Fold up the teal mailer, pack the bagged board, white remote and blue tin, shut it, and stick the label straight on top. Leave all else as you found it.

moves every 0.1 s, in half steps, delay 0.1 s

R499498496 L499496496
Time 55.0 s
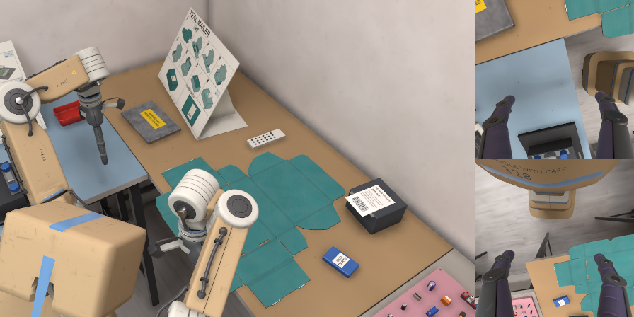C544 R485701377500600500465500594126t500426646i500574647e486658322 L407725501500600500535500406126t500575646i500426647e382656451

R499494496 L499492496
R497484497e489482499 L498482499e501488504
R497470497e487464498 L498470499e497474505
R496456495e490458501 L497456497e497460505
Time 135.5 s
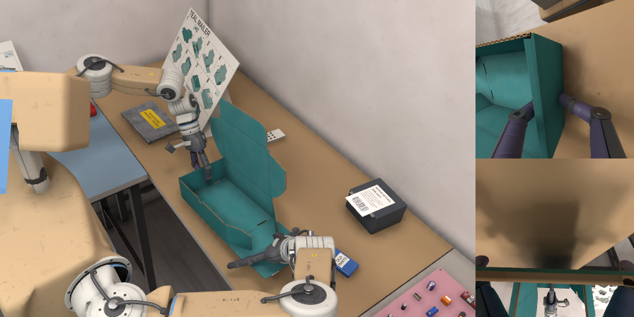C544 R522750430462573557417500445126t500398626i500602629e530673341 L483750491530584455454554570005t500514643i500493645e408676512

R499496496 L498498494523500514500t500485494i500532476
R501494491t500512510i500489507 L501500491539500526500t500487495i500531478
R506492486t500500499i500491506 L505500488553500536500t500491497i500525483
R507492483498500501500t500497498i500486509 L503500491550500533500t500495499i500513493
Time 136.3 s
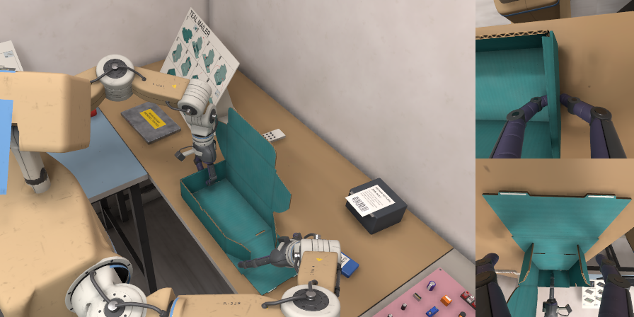C544 R525749426463574556416500445126t500407634i500573646e530671338 L483750490505600493446509583009t500515643i500490645e427665494

R503492491i500487500
R502494493499502498500i500488500 L496492499498500499500
Rt500504503i500493502 L496492501
Rt500517510i500476502 L494478502492500494500t500500499i500501499
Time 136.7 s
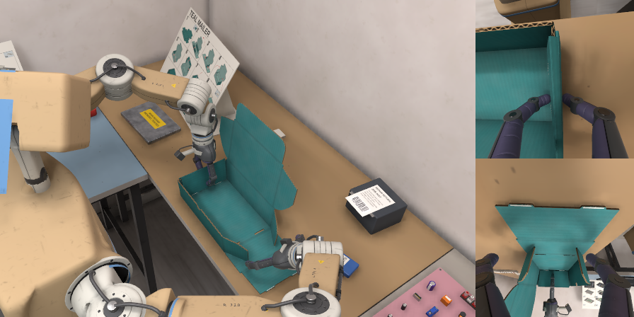C544 R526748424464574556416500446126t500408634i500558647e530670336 L483750491505600492446509583017t500520644i500486645e427665494

Rt500509507i500497500 L494456502484500488500t500499499
Rt500513508i500501498 L493436504474500483500i500502499
Rt500515505 L491426505463500476500t500498499
Rt500519503 L494434500451500471500t500502502i500502500
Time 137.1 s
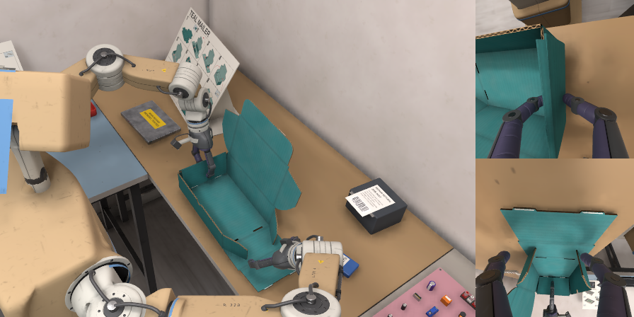C544 R526748424464574556416500446113t500423644i500552647e530670336 L483740491515597479447526581019t500521644i500485645e420662501

Rt500515501 L500452494441500464500t500499501i500507498
Rt500512500 L503470491443500463500t500494499i500512495
Rt500508502i500483501 L503478489450500467500t500492497i500512495
Rt500518502i500466497 L503482489468500478500t500494499i500509497
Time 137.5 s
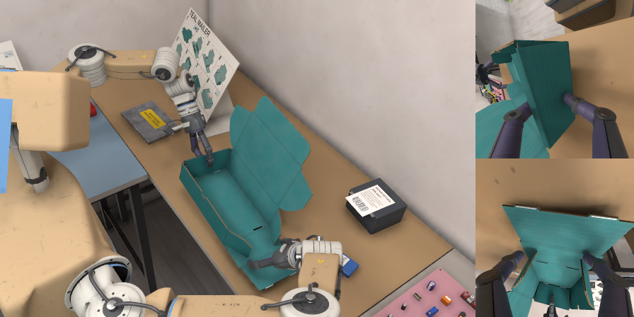C544 R526748424464574556416500446094t500443646i500554646e530670336 L484731489536576446458565564020t500522645i500486646e405669513

Rt500523500i500461495 L502488493484500488500t500494499i500508498
Rt500496498i500517500 L499494496492500494500t500492499i500510497
Rt500487498i500535501 Li500510496
Ri500542499 L497498497495500497500t500493498i500509496
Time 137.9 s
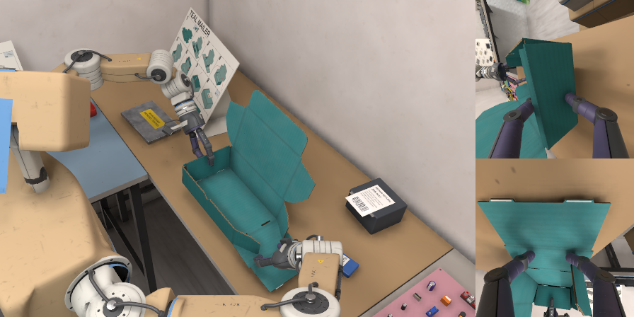C544 R526748424464574556416500446065t500454647i500535647e530670336 L485729488541568439463574557026t500525646i500483647e401674516

Ri500526495 Lt500494499i500508497
Ri500515496 L498496499t500495499i500507497
Ri500506498
Ri500499500
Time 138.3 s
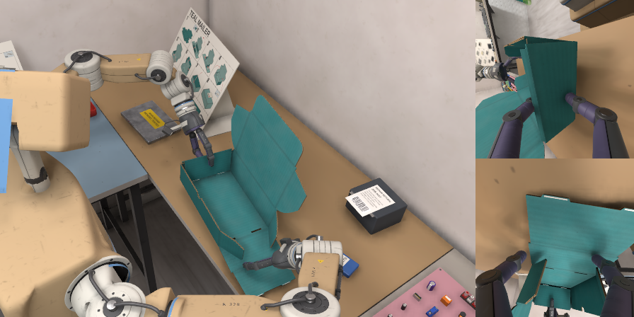C544 R526748424464574556416500446107t500446646i500569643e530670336 L485729488541567438464574556026t500525646i500482647e400674516

Ri500495502
Ri500493502 Lt500494499i500509497
Ri500491502
Ri500491502
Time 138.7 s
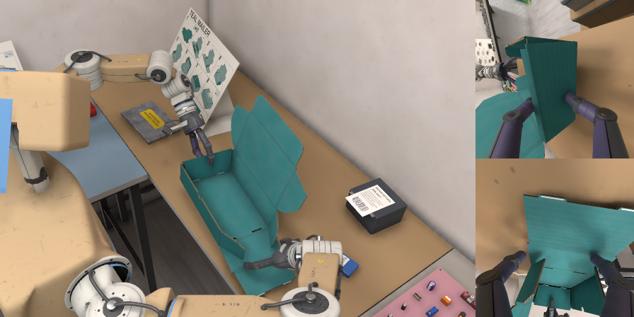C544 R526748424464574556416500446103t500445646i500565645e530670336 L485729488541567438464574556027t500526646i500482647e400674516

Ri500491502
R498498501500500500500i500492502 Li500508497
Ri500493501
Ri500494501
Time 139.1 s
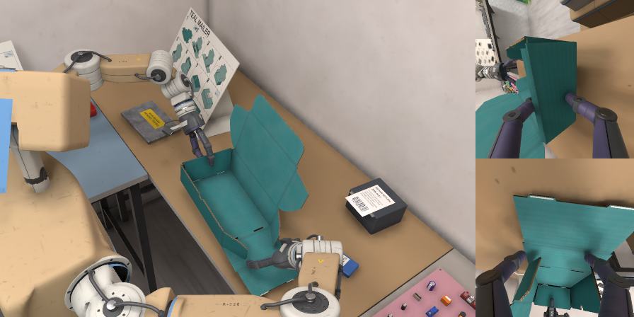C544 R526748424463574556416500445094t500445646i500556647e530670336 L485729488541567438464574556027t500526646i500482647e400674516

L504500499493502498500
L513508500488504493500
L515514500487504491500
L508518498t500493498
